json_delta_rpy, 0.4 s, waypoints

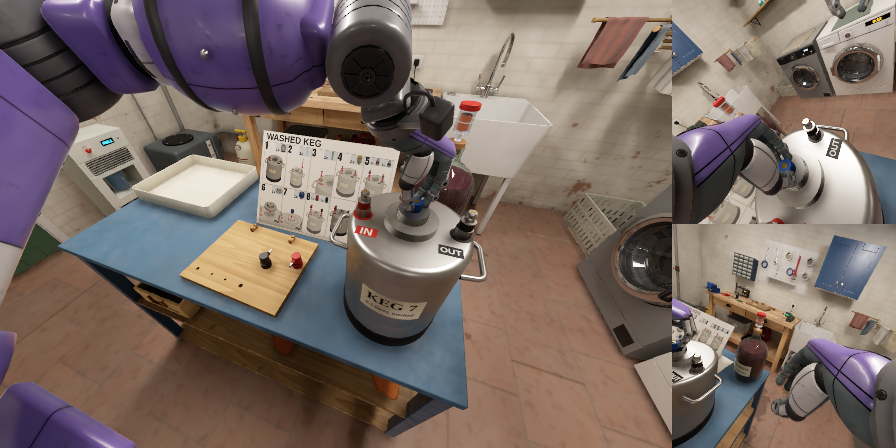R 436 -313 392, 17 32 -93, 97 10 21, 20, tips 15 29 125, 24 64 125, 6 64 125, -10 40 66. L 483 0 311, 1 1 -100, -78 63 0, 13, tips 17 -35 124, 23 -64 125, 6 -61 125, -10 -42 57. Base. Head 18 43. Camera 177 27 523, 70 23 -68, 32 -95 0

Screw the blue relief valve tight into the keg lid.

{"right": {"position": {"x": -0.5, "y": -0.9, "z": -0.2}, "thumb": {"thumb_x": 0.0, "thumb_y": -0.2, "thumb_z": 0.0}, "index": {"index_x": -0.2, "index_y": 0.4, "index_z": 0.3}, "middle": {"middle_x": 0.0, "middle_y": -0.1, "middle_z": 0.0}, "ring": {"ring_x": 0.0, "ring_y": 0.0, "ring_z": 0.1}}, "left": {"position": {"x": -0.5, "y": -3.3, "z": 1.9}, "rotation": {"roll": -0.5, "pitch": 0.2, "yaw": -16.7}, "grip": 0.00, "thumb": {"thumb_x": -1.6, "thumb_y": -13.1, "thumb_z": -4.0}, "index": {"index_x": -0.9, "index_y": 5.8, "index_z": -1.8}, "middle": {"middle_x": 0.2, "middle_y": 5.2, "middle_z": -2.2}, "ring": {"ring_x": 0.0, "ring_y": -1.0, "ring_z": -0.7}}, "base": {"forward": -0.2, "left": -0.2, "turn_left": 0.0}}
